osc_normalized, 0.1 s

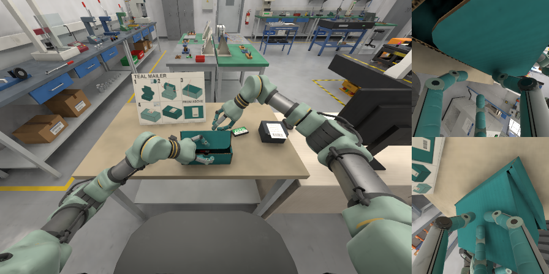R 600 -49 153, 2 57 -82, -92 -32 -24, 20, tips 0 -19 147, 16 7 146, -16 10 147. L 466 0 124, 39 -69 -61, 77 -11 62, 53, tips 0 33 146, 30 -18 147, -30 -17 146. Base. Head 0 45. Camera 107 0 580, 70 0 -71, 0 -100 0

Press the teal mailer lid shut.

[-0.004, 0.000, 0.002, -0.001, -0.007, 0.000, 0.68, 0.000, 0.000, 0.000, 0.000, 0.000, 0.000, 0.000, 0.000, 0.000, 0.004, -0.001, -0.004, 0.000, 0.000, 0.000, 0.24, 0.000, 0.000, 0.000, 0.000, 0.000, 0.000, 0.000, 0.000, 0.000, 0.000, 0.000, 0.000, 0.000, 0.000]
